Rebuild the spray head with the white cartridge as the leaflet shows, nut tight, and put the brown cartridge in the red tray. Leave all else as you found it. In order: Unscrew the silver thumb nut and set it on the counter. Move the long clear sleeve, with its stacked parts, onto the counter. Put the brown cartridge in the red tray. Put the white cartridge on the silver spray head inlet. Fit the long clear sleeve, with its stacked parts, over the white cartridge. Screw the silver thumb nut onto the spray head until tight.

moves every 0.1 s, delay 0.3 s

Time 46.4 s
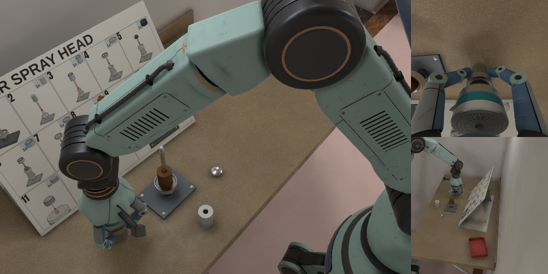C552 R458687342500600500403500475037t500475646i522513646m475514646e528573345

Ri504502500
Rt500499501m501500501
hold
hold
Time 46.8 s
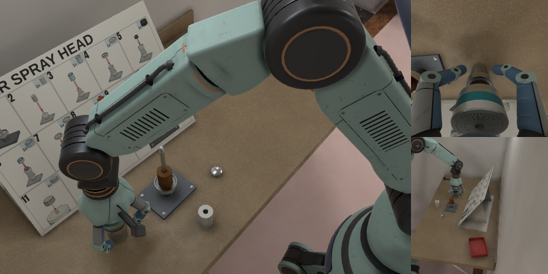C552 R458687342500600500403500475056t500465646i531518646m468518646e528573345

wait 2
R500491500t500495500i504503501m496502500
R500479500
R500464500
R500454500t500506500i495497500m505497500
R501450501t500506500i495497500m505497500
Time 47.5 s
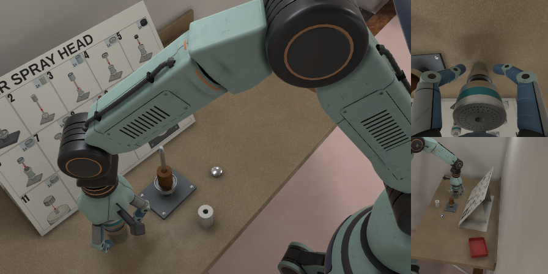C552 R458684342500600500403500475061t500461647i533519647m467519647e529573345

R503449504t500506500
R510452512
R519460521t500505498i494496498m506496498
R527470529t500503500i497498500m503498500
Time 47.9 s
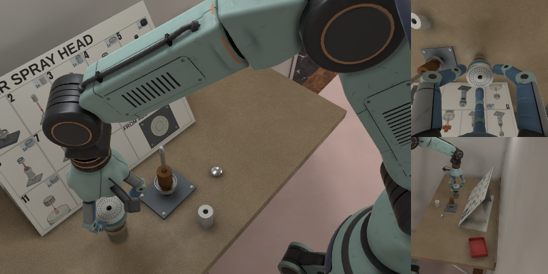C552 R458664342500600500403500475055t500465647i531518647m470518647e537567345

R532479535t500506499i493496498m507496498
R533490536t500499500i500500501m500500501
R532500534t500499500
R524514525i502501501
